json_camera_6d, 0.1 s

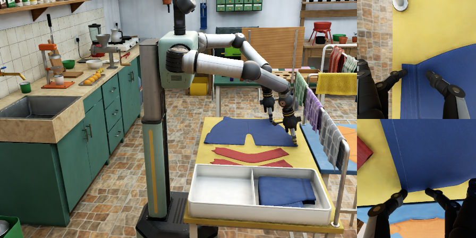R 640 113 1897, 30 90 31, 16 -37 91, 37, tips 0 -28 145, 23 103 129, 0 26 146, -23 103 129. L 593 -8 2208, 21 92 35, -15 38 -91, 38, tips 0 29 145, 23 -101 131, 0 -27 147, -23 -101 131. Base. Camera 869, -4 -93 -37
{"right": {"position": [0.640, 0.113, 1.897], "rotation": [-0.940, 0.221, 0.259, 0.165, -0.372, 0.914], "gripper": 0.037, "thumb": [0.000, -0.028, 0.145], "index": [0.023, 0.103, 0.129], "middle": [0.000, 0.026, 0.146], "ring": [-0.023, 0.103, 0.129]}, "left": {"position": [0.593, -0.008, 2.208], "rotation": [0.967, -0.138, -0.214, -0.149, 0.379, -0.913], "gripper": 0.038, "thumb": [0.000, 0.029, 0.145], "index": [0.023, -0.101, 0.131], "middle": [0.000, -0.027, 0.147], "ring": [-0.023, -0.101, 0.131]}, "base": [0.000, 0.000, 0.000]}

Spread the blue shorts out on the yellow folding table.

{"right": {"position": [0.640, 0.113, 1.897], "rotation": [-0.940, 0.221, 0.259, 0.165, -0.372, 0.914], "gripper": 0.037, "thumb": [0.000, -0.029, 0.145], "index": [0.023, 0.103, 0.129], "middle": [0.000, 0.026, 0.147], "ring": [-0.023, 0.103, 0.129]}, "left": {"position": [0.594, -0.006, 2.208], "rotation": [0.967, -0.137, -0.214, -0.149, 0.379, -0.913], "gripper": 0.037, "thumb": [0.000, 0.029, 0.145], "index": [0.023, -0.103, 0.128], "middle": [0.000, -0.027, 0.146], "ring": [-0.023, -0.103, 0.128]}, "base": [0.000, 0.000, 0.000]}
